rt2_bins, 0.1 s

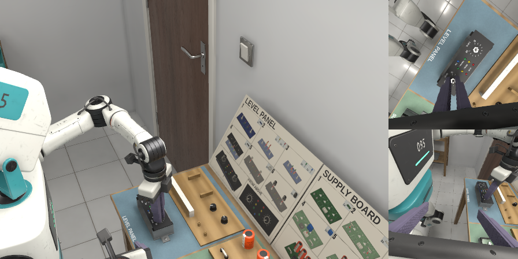R 264 -127 179, -4 79 -61, 100 5 0, 128. L 435 69 62, 0 0 -100, 66 75 0, 11. Camera 242 -866 1056, 26 77 -58, 94 -33 -2

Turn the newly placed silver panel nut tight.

0 128 128 128 128 128 128 0 128 128 128 128 128 128 203
